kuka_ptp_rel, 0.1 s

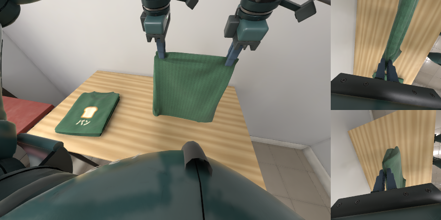R joints 110 29 -83 95 -85 101 -26, 486 -111 412, 25 -4 -97, -97 -2 -25, 8. L joints 121 31 -98 94 105 -88 -27, 494 110 410, 25 -2 -97, -97 -3 -25, 7. Torso joints 454. Base. Head 12 50. Camera 105 16 578, 63 13 -77, 21 -98 0

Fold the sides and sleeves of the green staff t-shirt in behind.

R: GRIP(6.5)
L: GRIP(6.1)
